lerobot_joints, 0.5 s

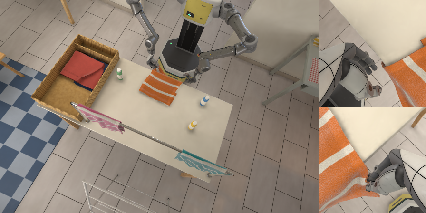R joints 92 60 -113 115 69 -33 161, 645 -123 787, 5 80 -60, 39 -57 -72, 0, tips 17 44 136, 26 56 136, 8 57 137, -11 52 131. L joints 93 59 -99 106 101 -54 145, 657 140 836, -1 -77 -64, -12 -63 76, 37, tips 14 -24 134, 25 -78 135, 6 -77 135, -11 -78 132. Torso joints 588. Base. Camera 1510 115 2218, -35 -5 -93, -39 91 10
{"right_j1.pos": 92.0, "right_j2.pos": 59.6, "right_j3.pos": -113.1, "right_j4.pos": 115.1, "right_j5.pos": 69.1, "right_j6.pos": -32.5, "right_j7.pos": 160.6, "right_grip.pos": 0, "right_thumb_x.pos": 17.3, "right_thumb_y.pos": 43.6, "right_thumb_z.pos": 135.5, "right_index_x.pos": 26.2, "right_index_y.pos": 55.7, "right_index_z.pos": 136.2, "right_middle_x.pos": 8.5, "right_middle_y.pos": 57.4, "right_middle_z.pos": 136.7, "right_ring_x.pos": -11.4, "right_ring_y.pos": 51.5, "right_ring_z.pos": 131.3, "left_j1.pos": 92.6, "left_j2.pos": 59.5, "left_j3.pos": -98.6, "left_j4.pos": 106.4, "left_j5.pos": 101.5, "left_j6.pos": -53.8, "left_j7.pos": 145.0, "left_grip.pos": 36, "left_thumb_x.pos": 14.2, "left_thumb_y.pos": -24.2, "left_thumb_z.pos": 134.0, "left_index_x.pos": 25.1, "left_index_y.pos": -78.3, "left_index_z.pos": 135.3, "left_middle_x.pos": 6.4, "left_middle_y.pos": -77.3, "left_middle_z.pos": 135.3, "left_ring_x.pos": -11.4, "left_ring_y.pos": -77.9, "left_ring_z.pos": 131.7, "t1.pos": 588.4, "forward.pos": 0.0, "left.pos": 0.0, "turn_left.pos": 0.0}

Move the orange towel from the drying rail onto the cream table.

{"right_j1.pos": 83.9, "right_j2.pos": 61.5, "right_j3.pos": -109.6, "right_j4.pos": 115.0, "right_j5.pos": 55.7, "right_j6.pos": -29.6, "right_j7.pos": 162.2, "right_grip.pos": 0, "right_thumb_x.pos": 21.8, "right_thumb_y.pos": 81.0, "right_thumb_z.pos": 117.0, "right_index_x.pos": 19.8, "right_index_y.pos": 34.3, "right_index_z.pos": 126.1, "right_middle_x.pos": 6.0, "right_middle_y.pos": 44.9, "right_middle_z.pos": 130.2, "right_ring_x.pos": -11.4, "right_ring_y.pos": 52.0, "right_ring_z.pos": 131.6, "left_j1.pos": 84.3, "left_j2.pos": 67.5, "left_j3.pos": -102.7, "left_j4.pos": 117.6, "left_j5.pos": 74.9, "left_j6.pos": -36.5, "left_j7.pos": 150.0, "left_grip.pos": 36, "left_thumb_x.pos": 14.2, "left_thumb_y.pos": -24.1, "left_thumb_z.pos": 134.4, "left_index_x.pos": 25.1, "left_index_y.pos": -78.2, "left_index_z.pos": 135.2, "left_middle_x.pos": 6.5, "left_middle_y.pos": -77.2, "left_middle_z.pos": 135.3, "left_ring_x.pos": -11.4, "left_ring_y.pos": -78.3, "left_ring_z.pos": 131.1, "t1.pos": 588.9, "forward.pos": -0.1, "left.pos": 0.0, "turn_left.pos": 0.0}
